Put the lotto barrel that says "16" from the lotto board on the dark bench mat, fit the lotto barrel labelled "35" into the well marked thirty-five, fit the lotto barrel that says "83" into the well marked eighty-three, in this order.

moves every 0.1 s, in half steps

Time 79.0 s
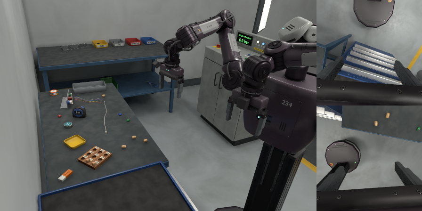C528 R520626517500600500435500576110e581551562 L580618437500600500565500424110e654535403

R504498500 L504500500
B500498499
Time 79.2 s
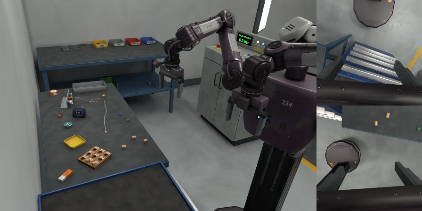C528 R520626517500600500435500576110e581551562 L580618437500600500565500424110e654535403

B501494498
L502498501 B502488496
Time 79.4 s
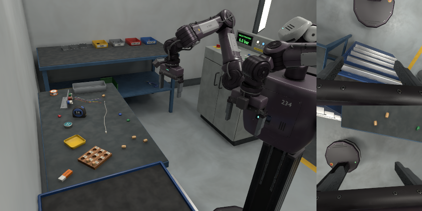C528 R519625518500600500435500576110e580551563 L579618438500600500565500424110e653535403

R499500504 B504481494
B505475492
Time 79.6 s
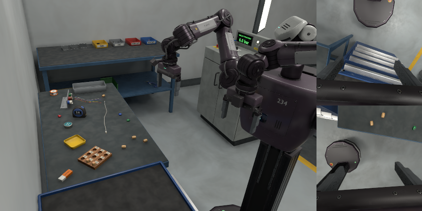C528 R516625522500600500436500577110e578551566 L575618442500600500564500423110e649535406

B506469491
B506464489
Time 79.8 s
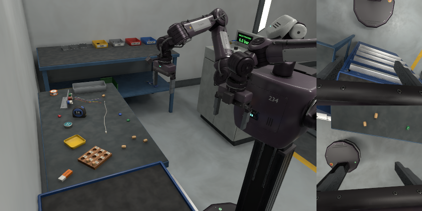C528 R510625529500600500437500578110e574551571 L568618447500600500563500422110e642535410

B507460487
B508456486
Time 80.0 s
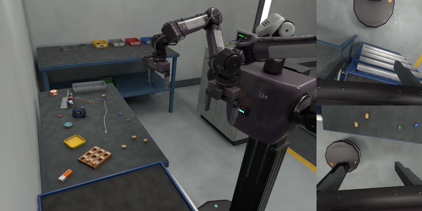C528 R504625538500600500439500579110e569551578 L561618455500600500561500421110e634535416

B509451485
B509448484
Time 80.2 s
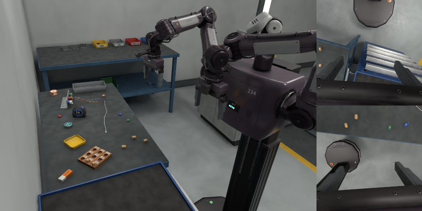C528 R497625548500600500441500581110e562551587 L551618464500600500559500419110e624535423

B509446483
B509443482
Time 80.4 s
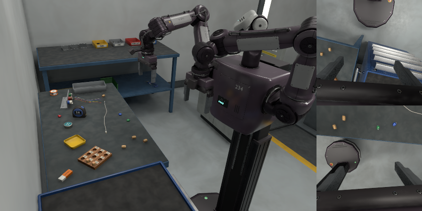C528 R489626560500600500443500582110e556551597 L541618475500600500557500418110e613535431

B510442482
B510441482
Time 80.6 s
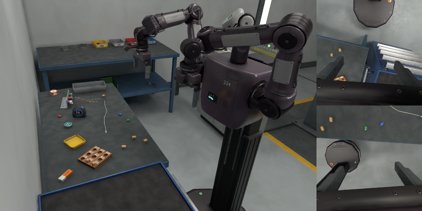C528 R481626573500600500445500584110e549551607 L531618486500600500555500416110e602535440

B510441481
B510442482
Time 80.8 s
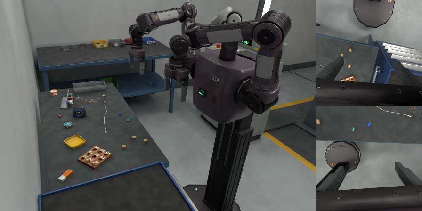C528 R473626586500600500448500585110e543551619 L521618498500600500552500415110e591535450

B510444482
B509446483
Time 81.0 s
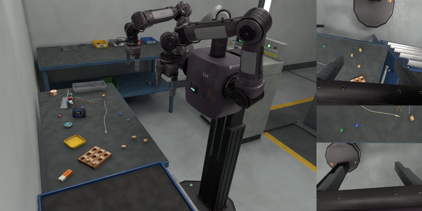C528 R467626599500600500450500587110e537551629 L511618509501600500550500413110e580535459

B509448484
B509451485
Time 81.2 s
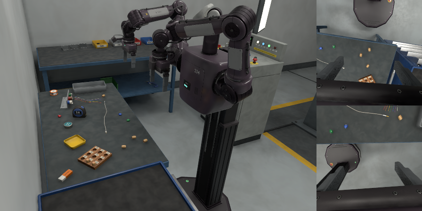C528 R461626610500600500452500588110e531551640 L504618520500600500548500412110e571535468

B508455485
B507460487
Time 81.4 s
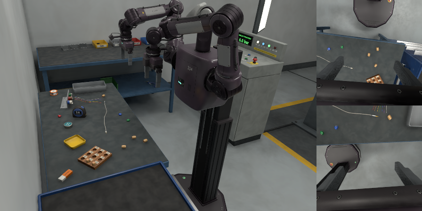C528 R456626621500600500454500589110e527551649 L497618529501600500546500411110e562535477

B506464489
B506469491
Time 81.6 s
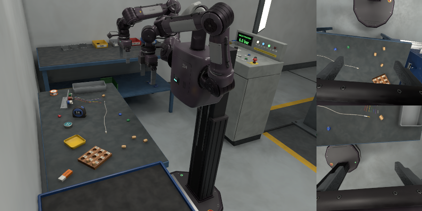C528 R452626629500600500456500590110e524551656 L492618536501600500544500410110e556535483

B505475492
B503481494
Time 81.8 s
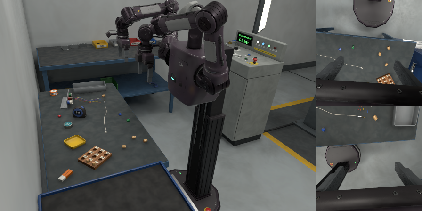C528 R450626634500600500457500590110e521551661 L488618541501600500543500410110e551535488

B502487496
B501494498
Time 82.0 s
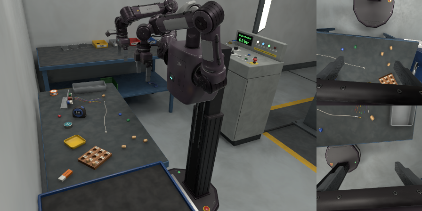C528 R449626637500600500457500590110e520551664 L486618544501600500543500410110e549535491

hold
hold
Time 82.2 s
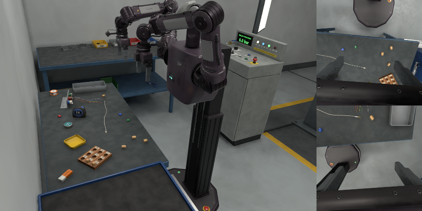C528 R449625636500600500457500590110e520551664 L487618543500600500543500410110e549535491

hold
hold
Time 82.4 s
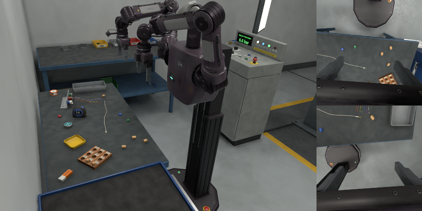C528 R449625636500600500457500590110e520551664 L487618543500600500543500410110e549535491

hold
hold
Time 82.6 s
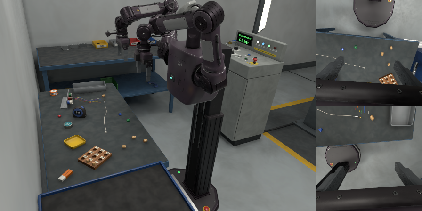C528 R449626637500600500457500590110e520551664 L487618544500600500543500410110e549535491

hold
hold
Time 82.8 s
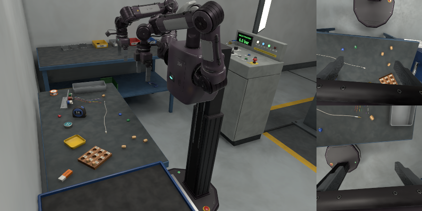C528 R449626637500600500457500590110e520551664 L487618544501600500543500410110e549535491

L493512478500486500460
L480526458500470500460
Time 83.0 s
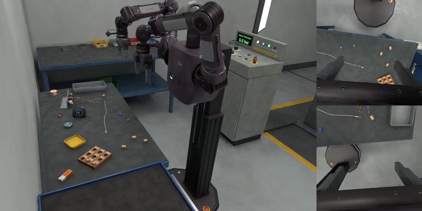C528 R449625637500600500457500590110e520551664 L485620541501600500550500413110e548536490

L466540438500456500460
L457548423500446500500
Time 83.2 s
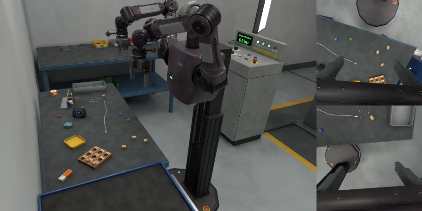C528 R449626637500600500457500590110e520551664 L481625533501600500565500424105e545538488

L456554414499440502500
L455556412499438502460
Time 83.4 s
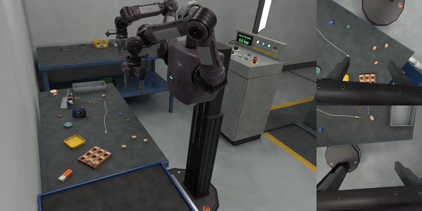C528 R449626636500600500457500590110e520551664 L475631524501600500581499441076e542540484

L455554412499438502460
L454554414499438502460
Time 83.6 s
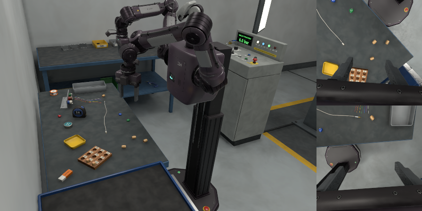C528 R449625636500600500457500590110e520551664 L470637514501600501592499462069e538544480

L454556414497438501460
L452556413497438501465
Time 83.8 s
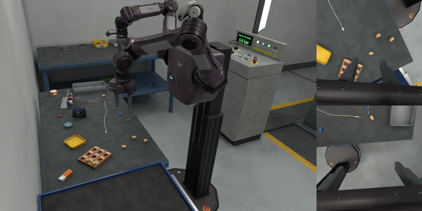C528 R449625636500600500457500590110e520551664 L465644505501600500599499485040e534548477

L452554413499438502500e459554463
L452554413499438502500e457570451
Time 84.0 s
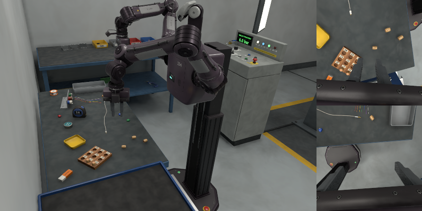C528 R449626637500600500457500590110e520551664 L459650495501600500600499509027e529553473

L453556411499438502500e458570460
L453556411499438502500e461572468
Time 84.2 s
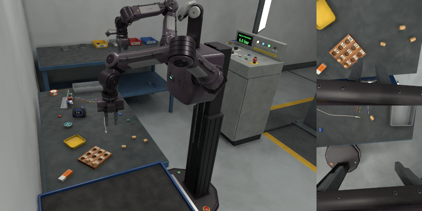C528 R449625636500600500457500590110e520551664 L454656485501600500595499532027e525561468

L454554414499438502500e462570477
L453554415499438502500
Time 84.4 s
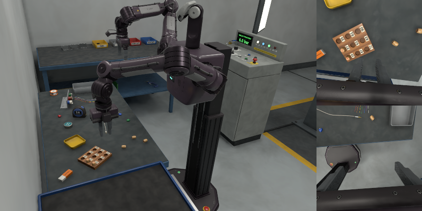C528 R449625636500600500457500590110e520551664 L448663476501600500584499554027e521569465

L454552418499442502500
L459548424499446502500
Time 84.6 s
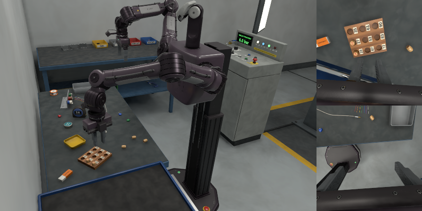C528 R449626636500600500457500590110e520551664 L444669466501600500571499571027e517575465

L467536442499458502500
L478522462499472502500
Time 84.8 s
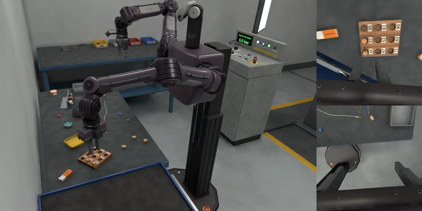C528 R449626636500600500457500590110e520551664 L440673461501600500560499580027e513580466

L490508481499486502500
hold
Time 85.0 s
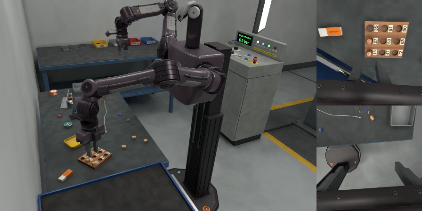C528 R449626636500600500457500590110e520551664 L439673459501600500556499583027e512582466

hold
hold
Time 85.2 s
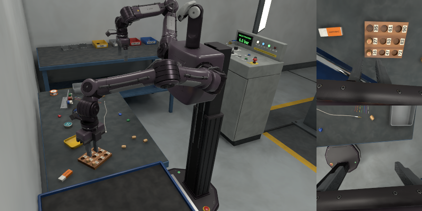C528 R449625637500600500457500590110e520551664 L439673459501600500557500582027e512582466

hold
hold
hold
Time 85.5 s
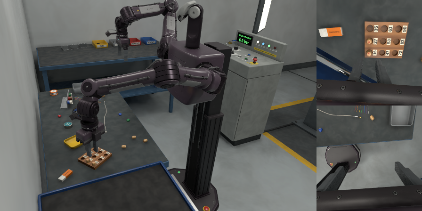C528 R449626636500600500457500590110e520551664 L439673459500600500557500582027e512582466

L504498500
hold
L504498500
hold
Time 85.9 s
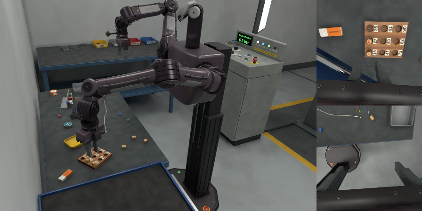C528 R449625636500600500457500590110e520551664 L439673459500600500557500582027e512582466

hold
L503524499e495524496
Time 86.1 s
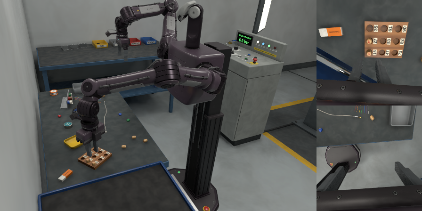C528 R449625636500600500457500590110e520551664 L439673459500600500557500582027e512582466

L503550497e492540493
L505556498e488540498
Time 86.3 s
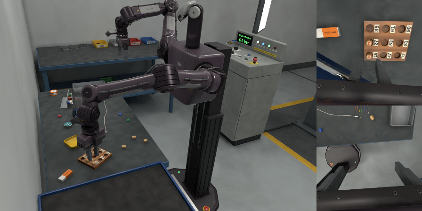C528 R449625636500600500457500590110e520551664 L439680459501600500557500582027e511586465

L503548499
L502538501499500502500
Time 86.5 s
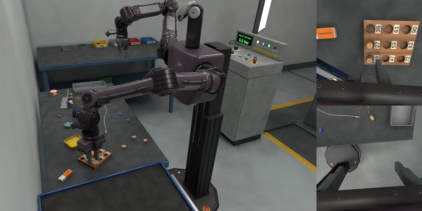C528 R449626636500600500457500590110e520551664 L439685459501600500557500582027e510589465

L504528500
L504514500
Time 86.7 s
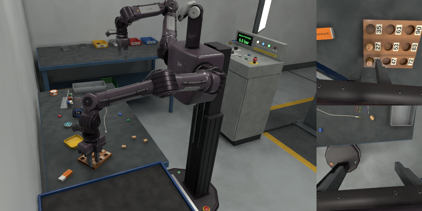C528 R449626636500600500457500590110e520551664 L439688459500600500557500582027e510591464

hold
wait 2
L504500500500500500473
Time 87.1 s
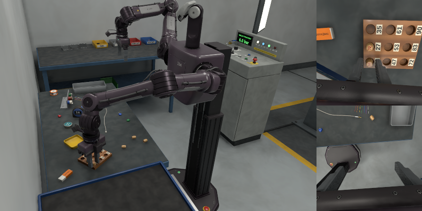C528 R449626636500600500457500590110e520551664 L439688459500600500557500582027e510592464

hold
hold
L503498499
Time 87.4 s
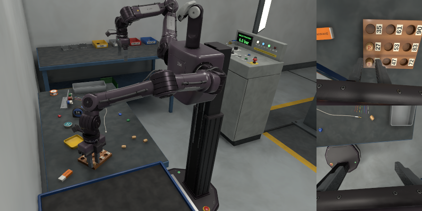C528 R449625636500600500457500590110e520551664 L439688459500600500557500582026e510592464

hold
hold
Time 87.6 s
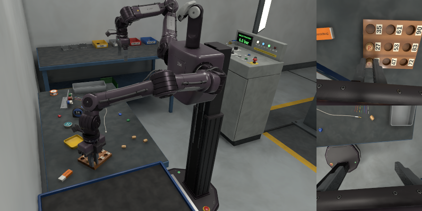C528 R449625636500600500457500590110e520551664 L439688459500600500557500582015e510592464

hold
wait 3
L504478500
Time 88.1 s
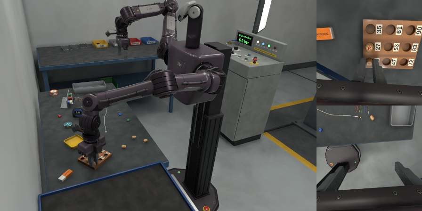C528 R449626636500600500457500590110e520551664 L439688459500600500557500582015e510592464

L503458493
L489460462
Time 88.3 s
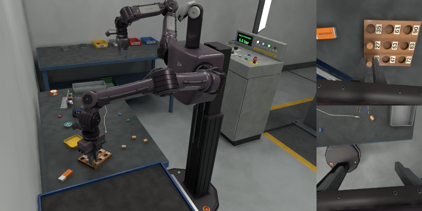C528 R449626636500600500457500590110e520551664 L439684459500600500557500582015e511589464

L479480432
L478512436
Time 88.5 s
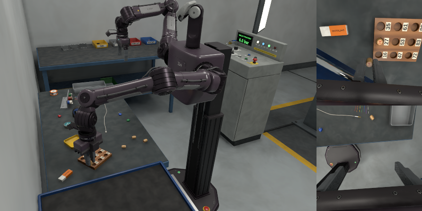C528 R449625637500600500457500590110e520551664 L437681451500600500556500583015e508590467

L483540455
L493542478e478554524
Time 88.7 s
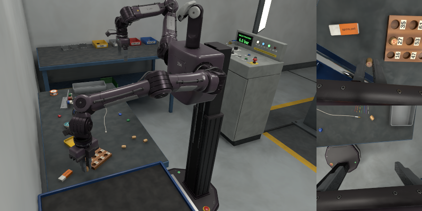C528 R449626636500600500457500590110e520551664 L434685446500600500557500582015e505596471

L502528494e491538513
L506512500
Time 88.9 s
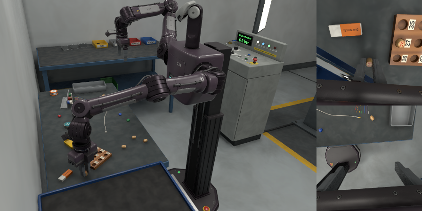C528 R449626636500600500457500590110e520551664 L434689445500600500557500582015e504600471

L506504500
hold
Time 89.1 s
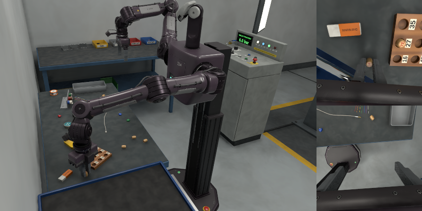C528 R449625636500600500457500590110e521551664 L434689445500600500557500582015e504600471

hold
L504498500500500500515
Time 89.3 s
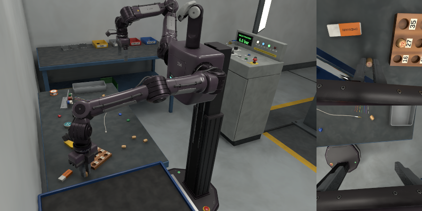C528 R449625636500600500457500590110e520551664 L434690445500600500557500582015e504600471

hold
hold
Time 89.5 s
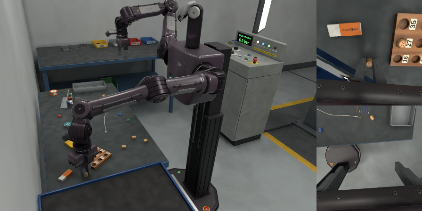C528 R449626636500600500457500590110e520551664 L434689445500600500557500582015e504600471

hold
hold
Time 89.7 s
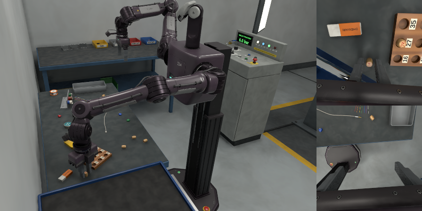C528 R449626636500600500457500590110e520551664 L434689445500600500557500582030e504600471

hold
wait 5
L506500502
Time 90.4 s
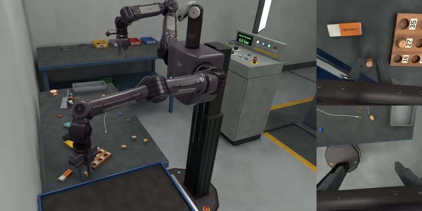C528 R449626636500600500457500590110e520551664 L434689445500600500557500582030e504600471

hold
L506498500
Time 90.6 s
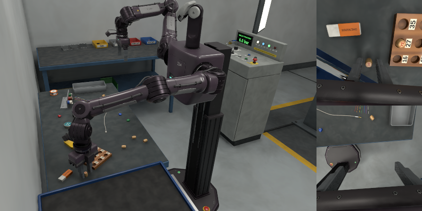C528 R449626636500600500457500590110e520551664 L434690445500600500557500582030e504600471

hold
L506494500500500500504
